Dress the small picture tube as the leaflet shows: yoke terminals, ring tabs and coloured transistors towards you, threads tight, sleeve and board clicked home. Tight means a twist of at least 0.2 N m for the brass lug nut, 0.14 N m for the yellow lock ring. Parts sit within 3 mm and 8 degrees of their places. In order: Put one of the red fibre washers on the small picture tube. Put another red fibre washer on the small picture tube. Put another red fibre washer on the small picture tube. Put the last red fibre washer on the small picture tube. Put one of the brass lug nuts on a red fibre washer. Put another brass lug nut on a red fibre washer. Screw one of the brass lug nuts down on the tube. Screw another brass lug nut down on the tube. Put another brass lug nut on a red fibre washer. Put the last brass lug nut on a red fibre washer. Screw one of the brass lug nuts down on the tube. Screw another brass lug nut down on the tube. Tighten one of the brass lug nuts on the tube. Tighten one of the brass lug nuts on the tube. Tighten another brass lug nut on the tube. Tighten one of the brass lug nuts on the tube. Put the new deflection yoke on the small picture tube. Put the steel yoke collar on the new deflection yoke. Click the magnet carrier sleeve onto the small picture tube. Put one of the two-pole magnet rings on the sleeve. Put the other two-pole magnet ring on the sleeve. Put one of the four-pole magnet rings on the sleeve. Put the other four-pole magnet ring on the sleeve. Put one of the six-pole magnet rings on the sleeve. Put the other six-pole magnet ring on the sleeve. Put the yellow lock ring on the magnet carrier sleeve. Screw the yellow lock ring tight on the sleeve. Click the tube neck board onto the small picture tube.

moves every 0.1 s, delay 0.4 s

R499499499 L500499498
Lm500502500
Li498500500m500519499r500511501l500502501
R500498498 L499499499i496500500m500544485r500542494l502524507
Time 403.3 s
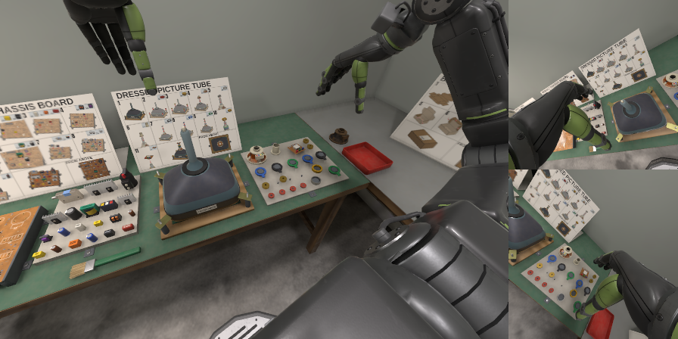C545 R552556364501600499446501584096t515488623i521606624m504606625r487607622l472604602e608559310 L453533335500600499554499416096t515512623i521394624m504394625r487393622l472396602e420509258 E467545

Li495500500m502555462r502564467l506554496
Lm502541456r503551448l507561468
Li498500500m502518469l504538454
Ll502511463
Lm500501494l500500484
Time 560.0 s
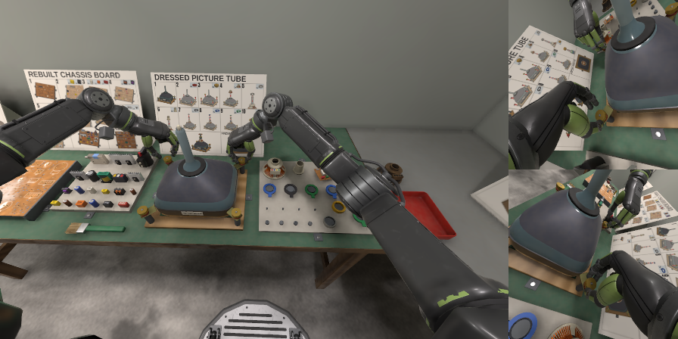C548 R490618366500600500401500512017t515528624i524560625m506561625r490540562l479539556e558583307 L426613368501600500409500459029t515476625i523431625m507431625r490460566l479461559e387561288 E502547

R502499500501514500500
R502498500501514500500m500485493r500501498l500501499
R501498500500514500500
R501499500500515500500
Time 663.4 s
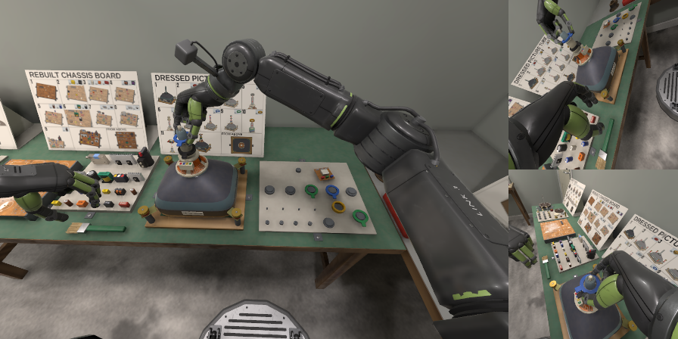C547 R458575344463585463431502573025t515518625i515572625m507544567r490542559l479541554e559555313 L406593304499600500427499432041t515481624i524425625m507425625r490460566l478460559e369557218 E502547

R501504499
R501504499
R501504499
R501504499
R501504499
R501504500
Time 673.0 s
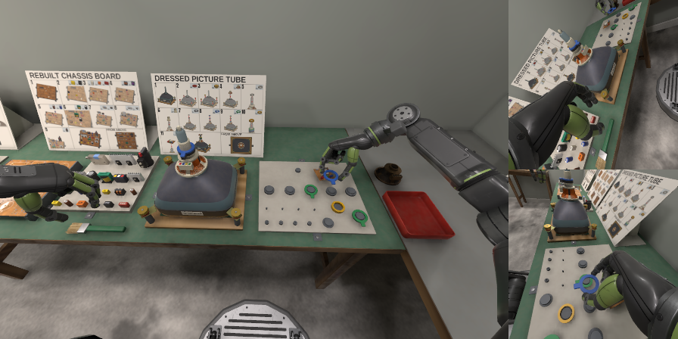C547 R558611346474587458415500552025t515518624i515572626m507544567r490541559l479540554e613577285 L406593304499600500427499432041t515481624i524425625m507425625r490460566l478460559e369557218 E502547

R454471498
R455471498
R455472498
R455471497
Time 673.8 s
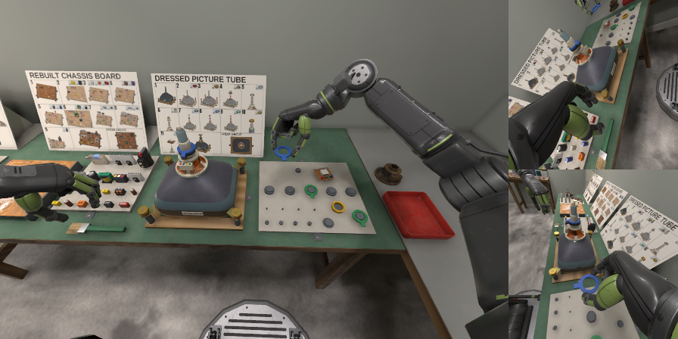C547 R515584345474587457415500552025t515518624i515572626m507544568r490541560l478541555e596567301 L406593304499600500427499432041t515481624i524425625m507425625r490460566l478460559e369557218 E502547

R454475497
R452478497
R451483497500500500500
R453488497
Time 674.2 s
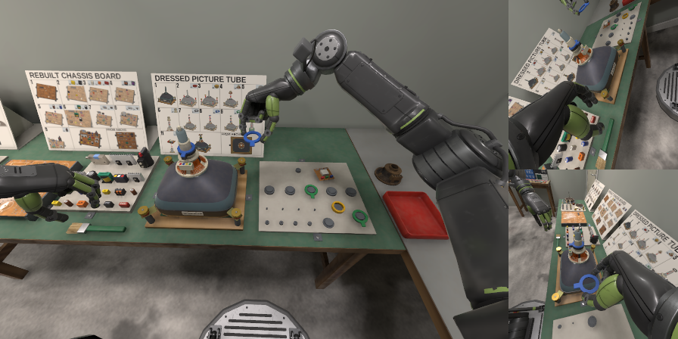C547 R498573345474587457415500552025t515518624i515572626m507544568r490541560l478541555e586560307 L406593304499600500427499432041t515481624i524425625m507425625r490460566l478460559e369557218 E502547

R456493498
R464496498t500505500i501494499
R473498498t500504500i501495499e476493499
R482499498e484492499
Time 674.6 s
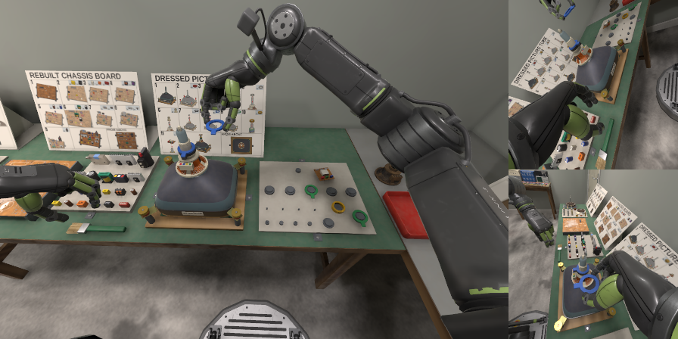C547 R476565344475587457415501552025t515518624i515572626m507544568r490541560l478541555e569553312 L406594304499600500427499432041t515481624i524425625m507425625r490460566l478460559e369557218 E502547

R488499499t500505499e491493498
R494499499i500496499e495493499
R497499499e497495499
hold
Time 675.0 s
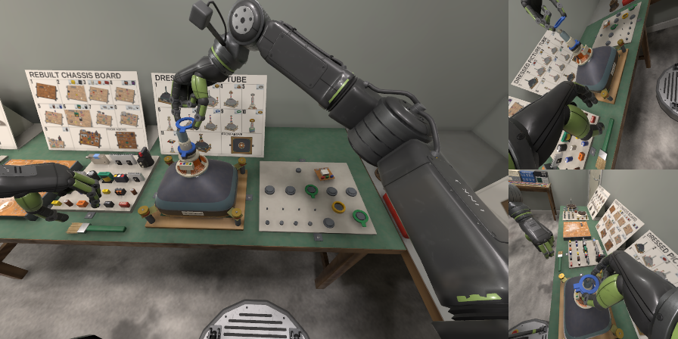C547 R462564344475587457415501552026t515517624i515572626m507544568r490541560l478541555e554549312 L406593303499600500427499432041t515481624i524425625m507425625r490460566l478460559e370557218 E502547

hold
hold
hold
hold
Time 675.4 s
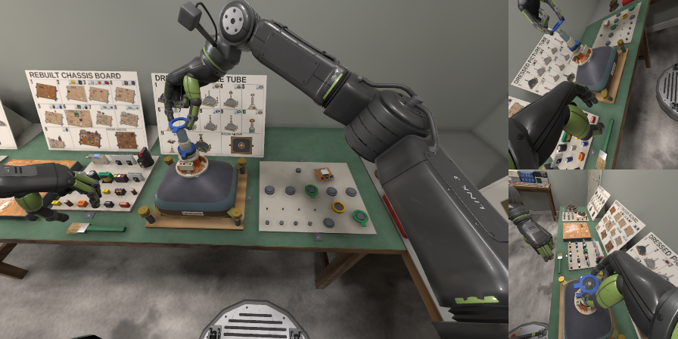C547 R459564344474587457415500552026t515518624i515572625m507544568r490541560l478541555e552546312 L406593303499600500427499432041t515481624i524425625m507425625r490460566l478460559e369557218 E502547

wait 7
R501503500499500501500
R500508501498500501500e499503500
R500512501e501500500
R501513500e503502500
R501514500500501501500e504506501
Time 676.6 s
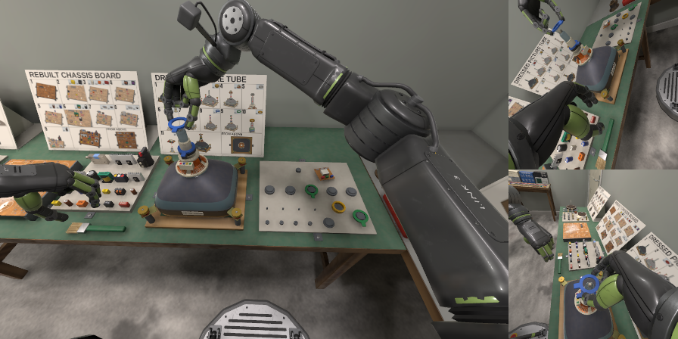C547 R458564343474587457415500552026t515518624i515572625m507544568r490541560l478541555e552546312 L406593304499600500427499432041t515481624i524425625m507425625r490460566l478460559e369557218 E502547

R501514499e503508501
R501510499500500500500
R501507499
hold
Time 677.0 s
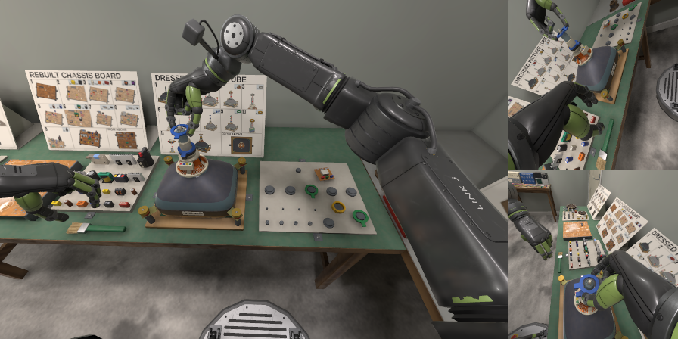C547 R458571344473586456415500553026t515518624i515572625m507544568r490541560l478541555e553549312 L406593304499600500427499432041t515481624i524425625m507425625r490460566l478460559e369557218 E502547

R501500499
hold
hold
hold
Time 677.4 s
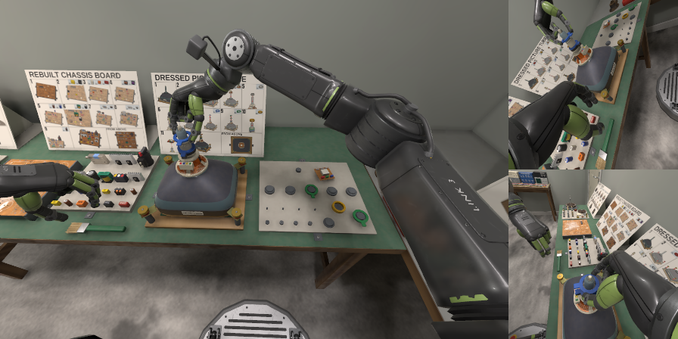C547 R458574344473585456415501553026t515518624i515572625m507544568r490541560l478541555e554550312 L406593304499600500427499432041t515481624i524425625m507425625r490460566l478460559e369557218 E502547

R501501499
R501503499
R501505499
R501504499
R501504499
R501505499
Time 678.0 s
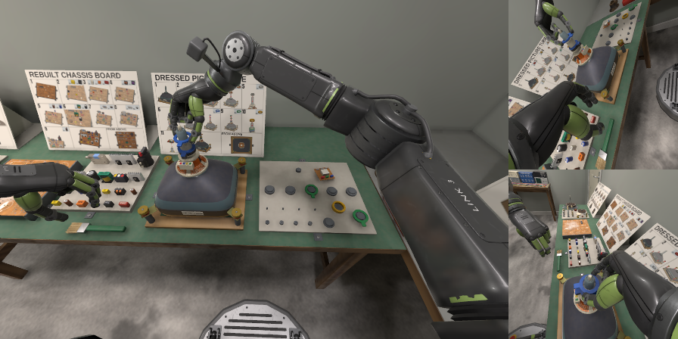C547 R458575344473586456415500553026t515518624i515572625m507544568r490541560l478541555e554551312 L406593304499600500427499432041t515481624i524425625m507425625r490460566l478460559e369557218 E502547

R501505499
R501504499
R501504499
R502504499
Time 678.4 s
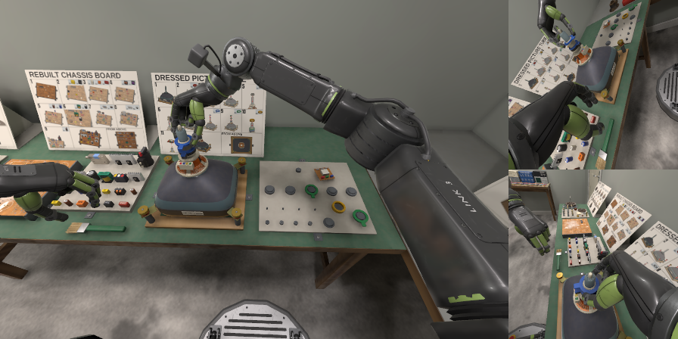C547 R458577344473586456415500553025t515518624i515572625m507544568r490541560l478541555e554552312 L406593304499600500427499432041t515481624i524425625m507425625r490460566l478460559e369557218 E502547

R501504500
R501504499
R501502499
hold
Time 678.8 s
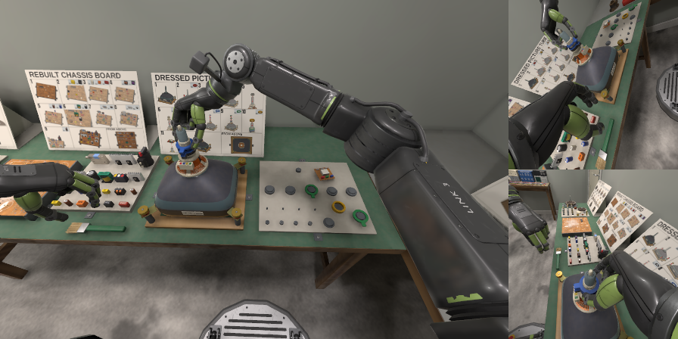C547 R458580344473586456415501553025t515518624i515572625m507544568r490541560l478541555e554554313 L406593304499600500427499432041t515481624i524425625m507425625r490460566l478460559e369557218 E502547

R501499499
hold
Rt500503500i501496500
Rt500501500i500499500
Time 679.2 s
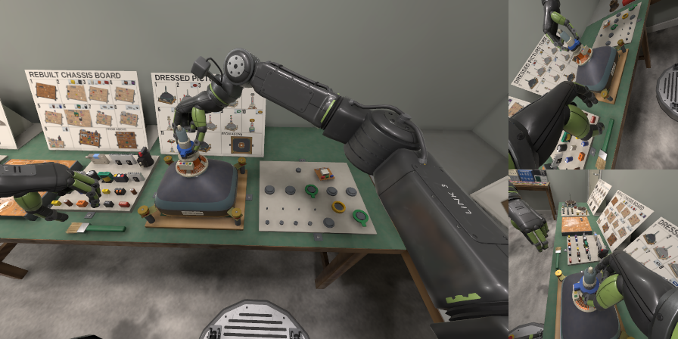C547 R458581344473586456415500553025t515518624i515572625m507544568r490541560l478541555e555555313 L406593304499600500427499432041t515481624i524425625m507425625r490460566l478460559e369557218 E502547

Rt500499500i500501500
Rt500497500i500503500
Rt500495500i500505500
Rt500495500i500507500m500500503r500500502l500500502
Rt500498500i500505500m500500505l501498503
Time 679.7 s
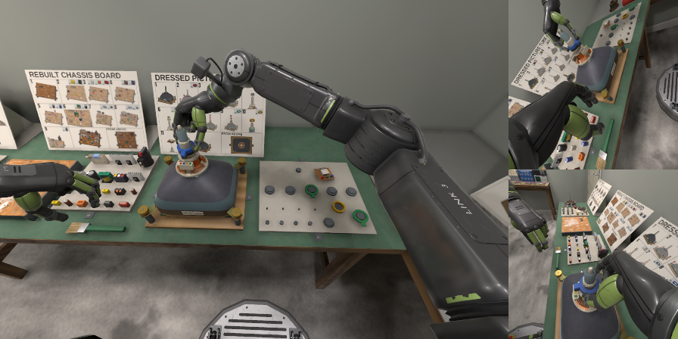C547 R458581344473586456415500553027t515517624i515573625m507544568r490541560l478541555e555555313 L406593304499600500427499432041t515481624i524425625m507425625r490460566l478460559e369557218 E502547

Rm500500505
R502498500t500498500i500504500r500500502l500499503
R505495505i500503500m500500502l500500502
R509491512r500500502
R515488517r500500502
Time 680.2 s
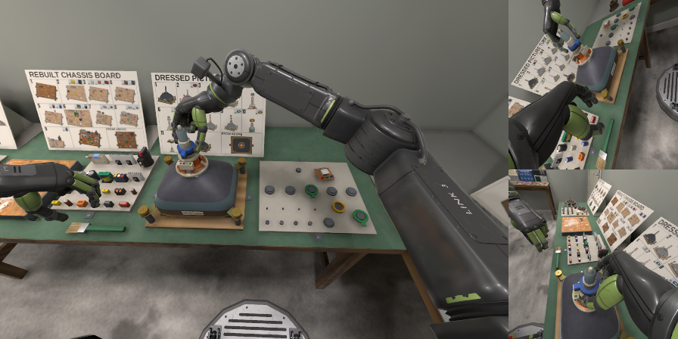C547 R458582344473586456415500553035t515512624i515580625m507544570r490541562l478540556e555555313 L406593304499600500427499432041t515481624i524425625m507425625r490460566l478460559e369557218 E502547

R523488519
R535495511500503500500r500499501
R546504500500505500500e547504498
R551510491501506500500r500499501
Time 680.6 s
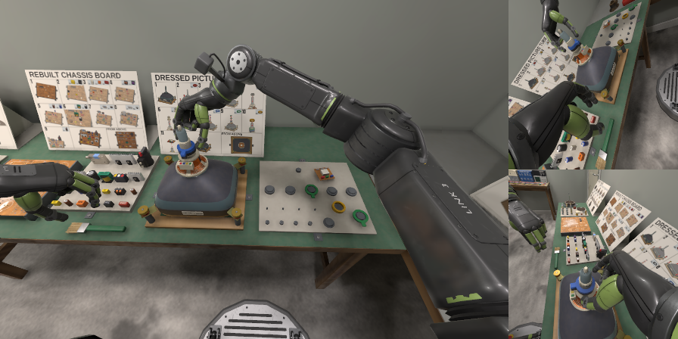C547 R460580347473586456415500553038t515511624i515583625m507544574r490541564l479539559e554554313 L406593304499600500427499432041t515481624i524425625m507425625r490460566l478460559e369557218 E502547

R552513487501506500500
R550515485500505500500
R549514485500505500500
R549514485500506500500e549506477
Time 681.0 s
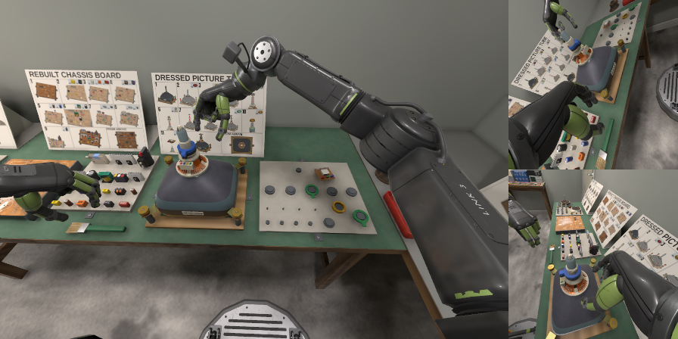C547 R474579352471586457417500556038t515510624i515583625m507544574r490541565l479539559e565554312 L407593304499600500427499432041t515481624i524425625m507425625r490460566l478460559e370557218 E502547

R550514485500506499500
R551514486500505499500
R551514486499505500500
R550515486499505500500
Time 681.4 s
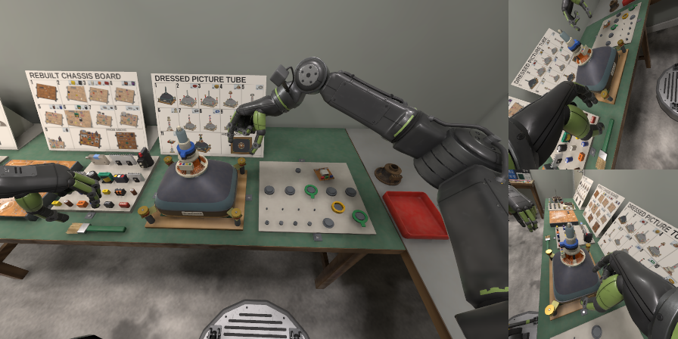C547 R495585346468586461422500563038t515510624i515583625m507544574r491540566l479539559e589560305 L406594304499600500427499432041t515481624i524425625m507425625r490460566l478460559e369557218 E502547

R550514486500505500500
R550514485500505500500e533502460
R550515485500505500500e529499460
R550515486500506499500
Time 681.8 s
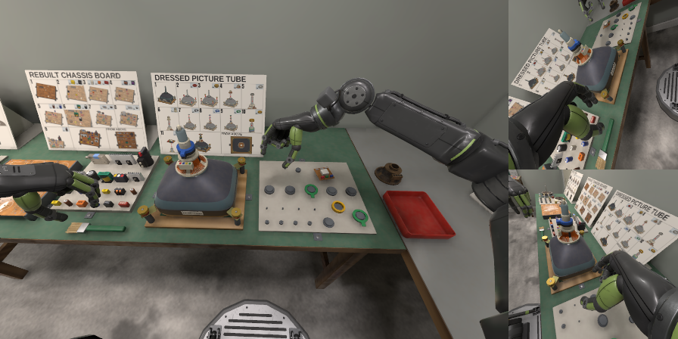C547 R517591340465586464428500570038t515510624i515583625m507544574r491540566l479539559e608563293 L406593304499600500427499432041t515481624i524425625m507425625r490460566l478460559e369557218 E502547

R550516486500506499500
R550515486500506500500
R549516486500506500500
R547519487500505500500
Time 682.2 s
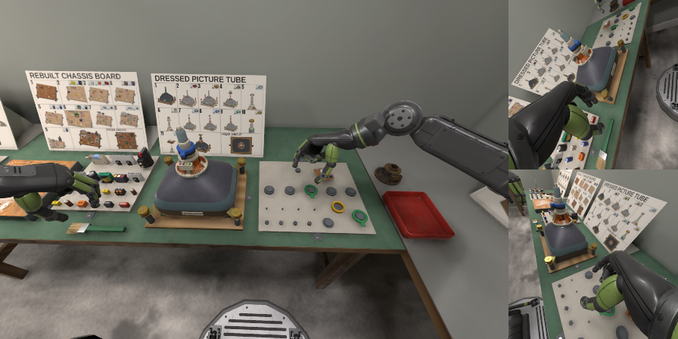C547 R538598334462586467434500575038t515510624i515583625m507544574r491540566l479539559e622565276 L406593304499600500427499432041t515481624i524425625m507425625r490460566l478460559e369557218 E502547

R545522488500504500500
R539526490
R532528492
R523527494
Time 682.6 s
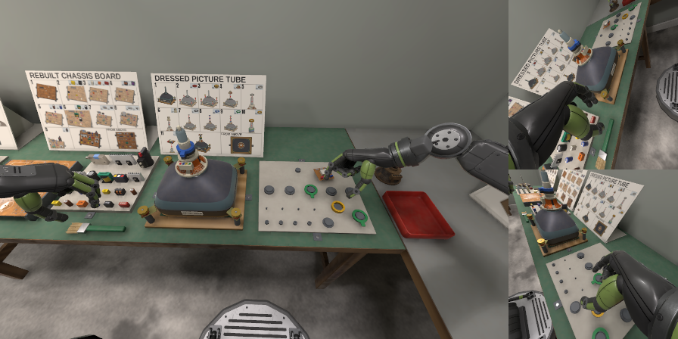C547 R559605328459587471442500581038t515510624i515583625m507544574r491540566l479539559e631564257 L406593304499600500427499432041t515481624i524425625m507425625r490460566l478460559e369557218 E502547

R515523497
R508517498
R504511499
R501506500
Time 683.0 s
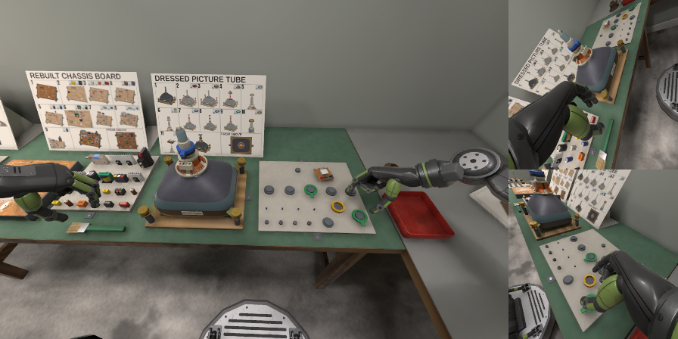C547 R576616323458587473445499584038t515510624i515583625m507544574r491540566l479539559e633563247 L406593304499600500427499432041t515481624i524425625m507425625r490460566l478460559e369557218 E502547

R500503500
R500501501
hold
R500500500
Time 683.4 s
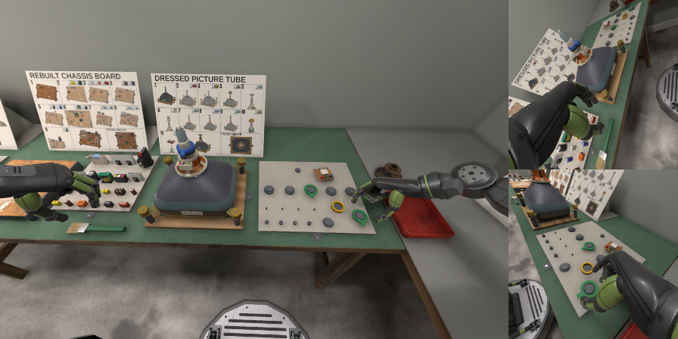C547 R581624322458587473445500583038t515510624i515583625m507544574r491540566l479539559e633564246 L406593304499600500427499432041t515481624i524425625m507425625r490460566l478460559e369557218 E502547

hold
hold
hold
hold
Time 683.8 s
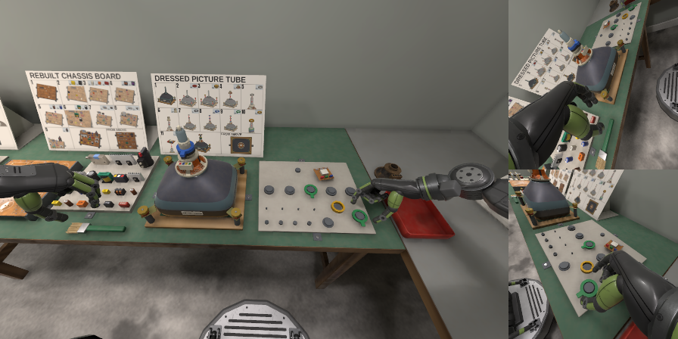C547 R581625322458587473445500583038t515510624i515583625m507544574r491540566l479539559e633565247 L406593304499600500427499432041t515481624i524425625m507425625r490460566l478460559e369557218 E502547

hold
R499500502
hold
hold
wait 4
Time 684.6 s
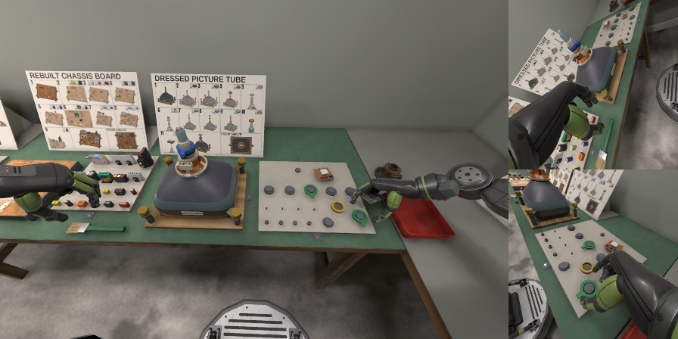C547 R581625322458587473445500583038t515510624i515583625m507544574r491540566l479539559e633565247 L406593304499600500427499432041t515481624i524425625m507425625r490460566l478460559e369557218 E502547

R500506500
R500513500
R500515501
R500512501
R500508500
R500504500t500505500i500495500
R500502500
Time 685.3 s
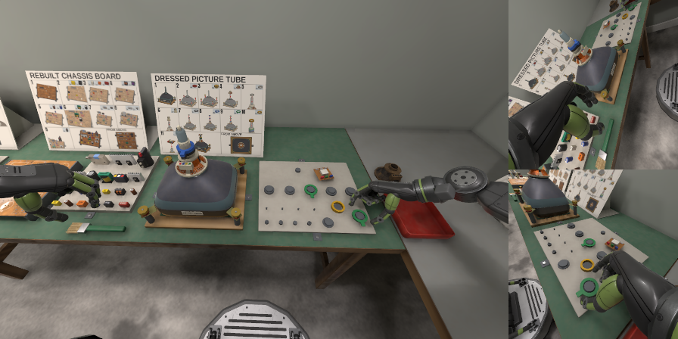C547 R581629322458587473445500583038t515510624i515583625m507544574r491540566l479539559e633566247 L406593304499600500427499432041t515481624i524425625m507425625r490460566l478460559e369557218 E502547

R500501500t500505500i500495500
Rt500504500i500495500
Rt500504500i500495500
Ri500495500
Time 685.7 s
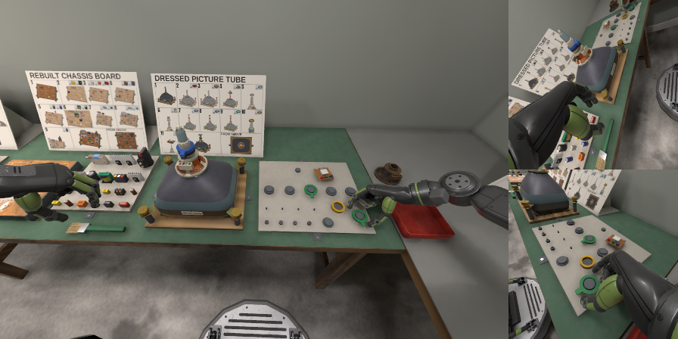C547 R581632322458587473445500583035t515512624i515581625m507544574r491540566l479539559e633567248 L406593304499600500427499432041t515481624i524425625m507425625r490460566l478460559e369557218 E502547

Rt500504500i500495500
Rt500499500i500499500
Rt500505499i501494499m500500499r500500499
Rt500511499i501489498m500500497r500500497l500501498
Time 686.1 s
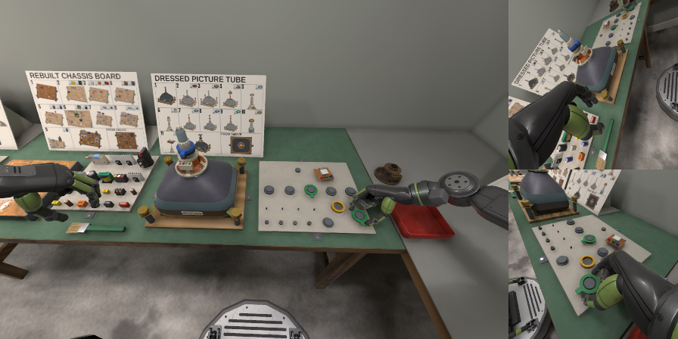C547 R581632322458587473445500583027t515517624i515575626m507544574r491540566l479539559e633567248 L406593304499600500427499432041t515481624i524425625m507425625r490460566l478460559e369557218 E502547

Rt501515498i502486497l501500497
R500498500i501488497m500500497r500500497l501501497
R500491500i502487497m500500497r500500497l501501498
R500482500t501513498i501488498m500500497l500500498
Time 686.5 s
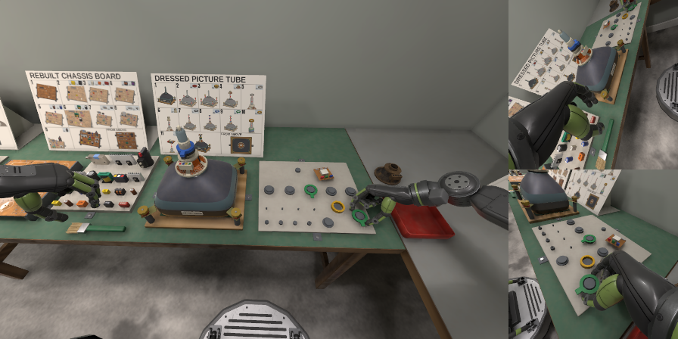C547 R581632322458587473445500583025t515518624i515572625m507544573r491540565l479539559e633567248 L406593304499600500427499432041t515481624i524425625m507425625r490460566l478460559e369557218 E502547

R498472500t501512498m500500497r499500497l500500498
R493465501i501489498m500500497l500500498
R483461503m500500497r500500497l500501498
R472460505m500500497r500501497l500501498e499494509
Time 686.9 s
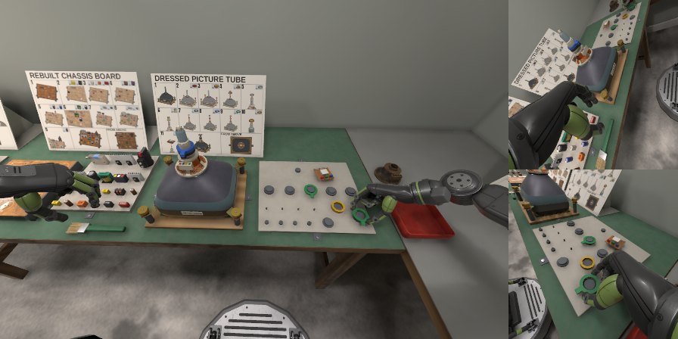C547 R581630322458587473445500584024t515519624i515572625m507544569r491540562l479540556e633567248 L406593304499600500427499432041t515481624i524425625m507425625r490460566l478460559e369557218 E502547

R461465506499500500500t500511498m500500497l500501498e498494515
R455471508e495498523
R452474508i501489498m500501498r500501499l500501499e493502527
R452474508e490503531
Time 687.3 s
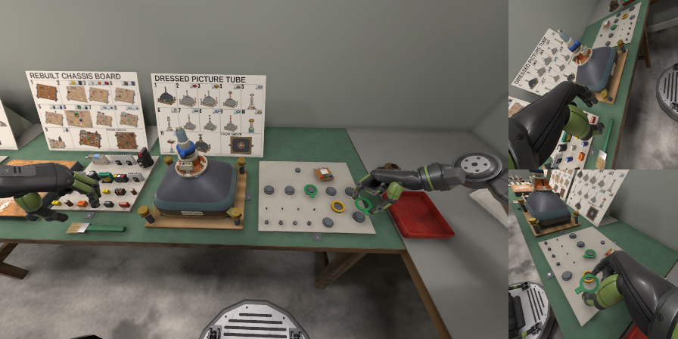C547 R576615323458587473445500584024t515519624i515572625m507544566r490540559l479540553e633563247 L406593304499600500427499432041t515481624i524425625m507425625r490460566l478460559e369557219 E502547

R452474508
R452475508t501511498r499502499
R452475508
R453474508
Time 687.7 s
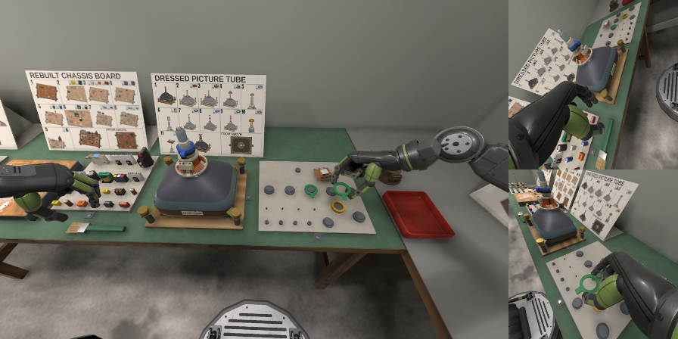C547 R556602326459587472445500583024t515519624i515572625m507544563r490541557l478542551e632562256 L406593304499600500427499432041t515481624i524425625m507425625r490460566l478460559e369557218 E502547

R453474507e478489537
R453475507
R453475508
R452474508
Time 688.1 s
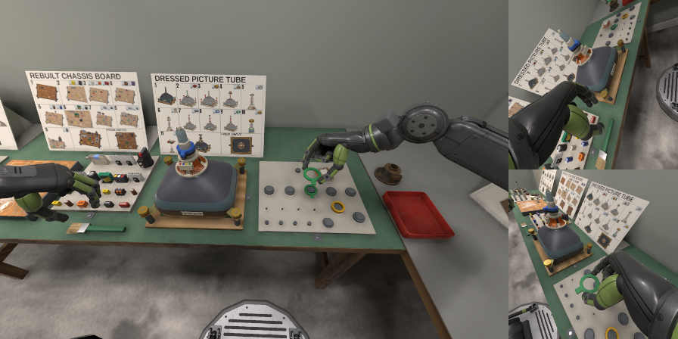C547 R535591330458587472445500583025t515519624i515572625m507545562r490543556l478542551e625563271 L406593304499600500427499432041t515481624i524425625m507425625r490460566l478460559e369557218 E502547

R453474508
R453474507
R453476507
R452477507e457480524
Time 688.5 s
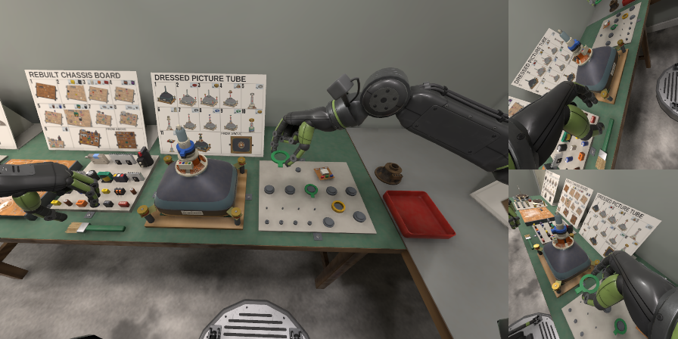C547 R514580334459587472445501583025t515519624i515572625m507545562r489543556l478542551e614557287 L406593304499600500427499432041t515481624i524425625m507425625r490460566l478460559e369557218 E502547

R451481507e455481521
R450485508e453484518
R452490508e454488514
R456493507
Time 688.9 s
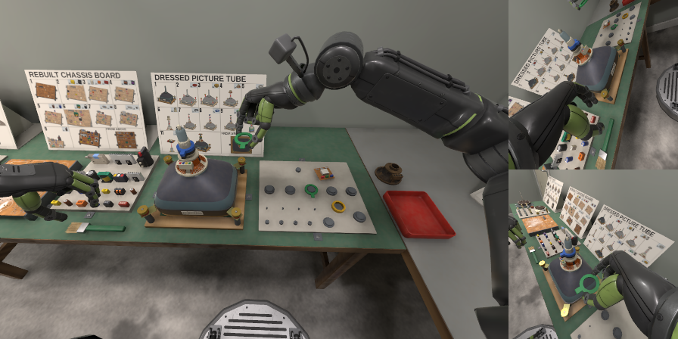C547 R493569337459587472445501583025t515519624i515572625m507545562r489543556l478542551e597550301 L406593304499600500427499432041t515481624i524425625m507425625r490460566l478460559e369557218 E502547

R464496505
R473498504
R482499503
R488500501
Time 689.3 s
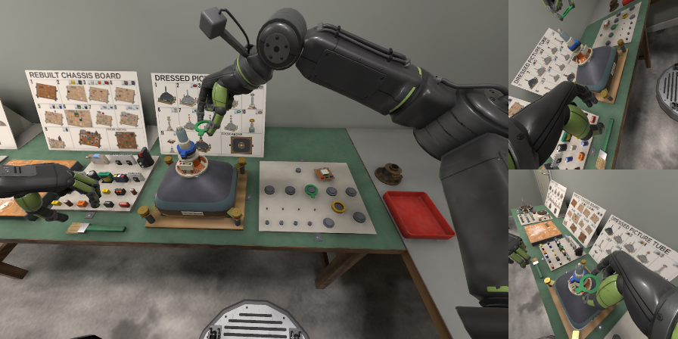C547 R471564341459587472445501583025t515519624i515572625m507545562r489543556l478542551e577543309 L406593304499600500427499432041t515481624i524425625m507425625r490460566l478460559e369557218 E502547

R493500500
R497499500
hold
hold
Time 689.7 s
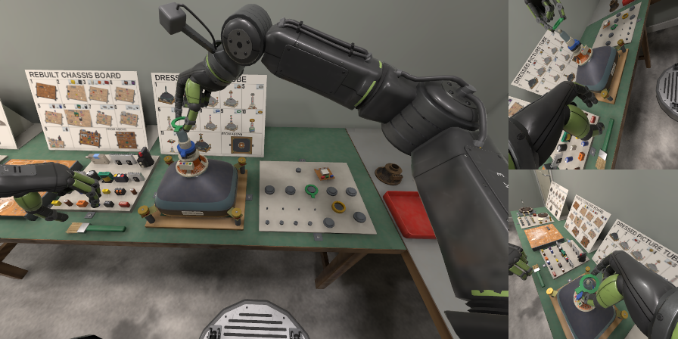C547 R460564343459587472445500583025t515519624i515572625m507545562r489543556l478542551e565542311 L406593304499600500427499432041t515481624i524425625m507425625r490460566l478460559e369557218 E502547

hold
hold
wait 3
R502499499
R502499498
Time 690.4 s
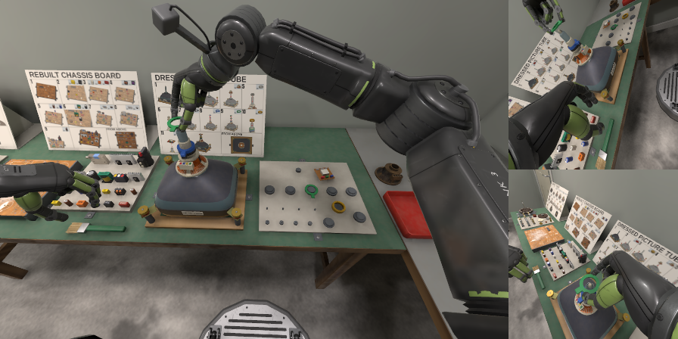C547 R459564343458587473445500584025t515519624i515572625m507545562r489543556l478542551e563542311 L406593304499600500427499432041t515481624i524425625m507425625r490460566l478460559e369557218 E502547

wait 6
R500500501499498501500t500511498
R500503502499496501500
R500507502500496501500
R500509502500498501500
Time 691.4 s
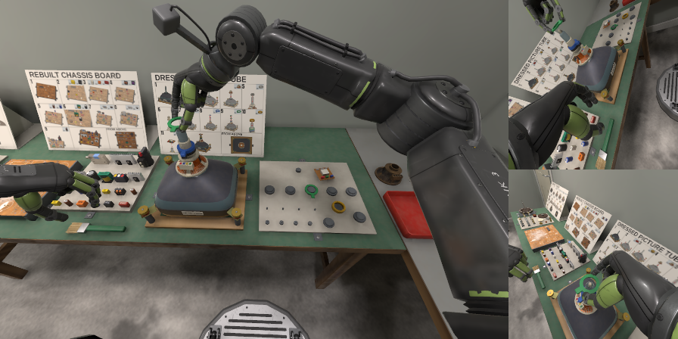C547 R459564343458587473445500584025t515519624i515572625m507545562r489543556l478542551e563542311 L406593304499600500427499432041t515481624i524425625m507425625r490460566l478460559e369557218 E502547

R501512501500499501500
R501513500
R501513499
R501513499e500504501
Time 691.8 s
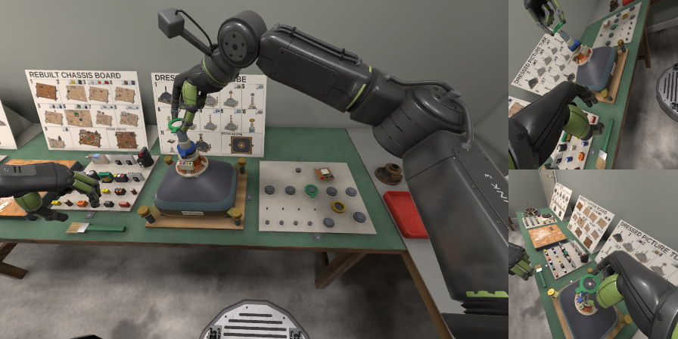C547 R458565343459586470442500581025t515519624i515572625m507545562r489543556l478542551e562545312 L406593304499600500427499432041t515481624i524425625m507425625r490460566l478460559e369557218 E502547

R501509499
R501505499
R501503499
hold
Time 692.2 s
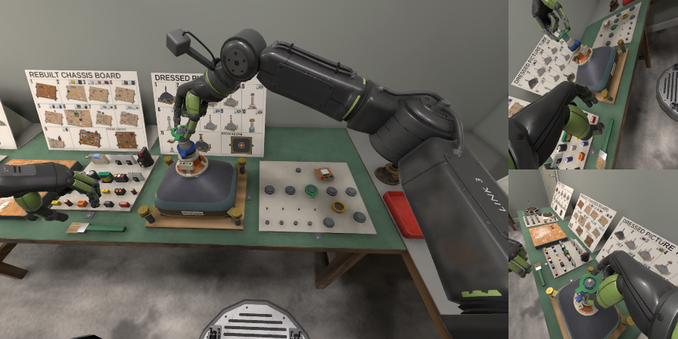C547 R458572344458586470441500581025t515519624i515572625m507545562r489543556l478542551e563549312 L406593304499600500427499432041t515481624i524425625m507425625r490460566l478460559e369557218 E502547

hold
hold
R501500499
R501502499
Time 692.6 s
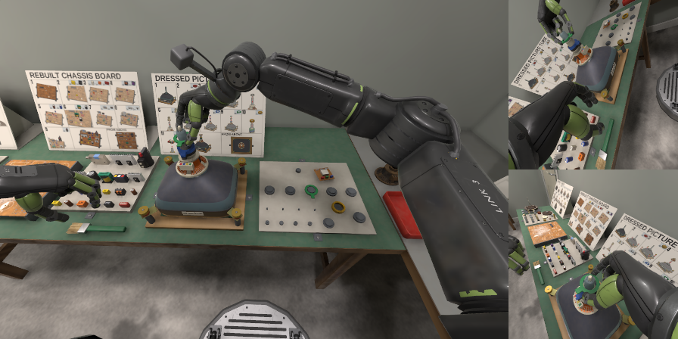C547 R458575344458586470441500581025t515519624i515572625m507545562r489543556l478542551e564550312 L406594304499600500427499432041t515481624i524425625m507425625r490460566l478460559e369557218 E502547

R501504499
R501504500
R501504500
R501504499
R501505499
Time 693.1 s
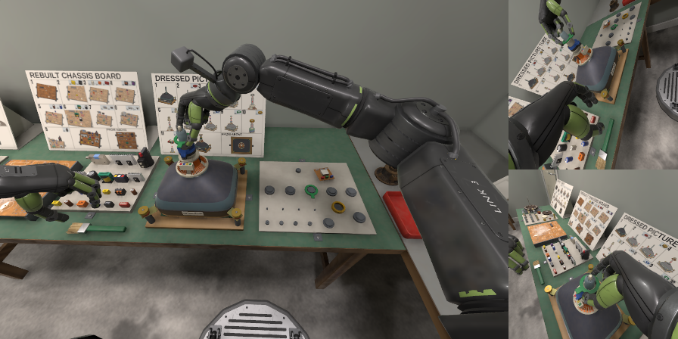C547 R458576344458586470441500581025t515519624i515572625m507545562r489543556l478542551e564550312 L406593304499600500427499432041t515481624i524425625m507425625r490460566l478460559e369557218 E502547

R501505500
R501505500
R501505499
R501504499
